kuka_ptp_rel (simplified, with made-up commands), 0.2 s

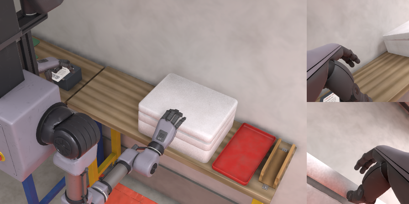R joints -9 -2 96 -4 22 2, 540 -255 172, 95 1 -31, 31 0 95, 51, tips 15 14 124, 23 79 126, 5 80 125, -14 79 121, -35 80 109. L joints -7 20 130 35 -58 3, 479 241 193, 34 -32 -88, -88 21 -42, 82, tips 15 2 124, 25 -95 126, 5 -95 125, -11 -40 66, -27 -38 59. Torso joints 519. Base. Camera -519 -776 1376, 63 36 -69, 53 -85 3

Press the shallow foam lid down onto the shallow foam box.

R: PTP_REL {A1 0.09, A2 -0.08, A3 -0.11, A4 -0.09, A5 0.02, A6 0.01}
R: GRIP(50.8)
L: GRIP(81.7)
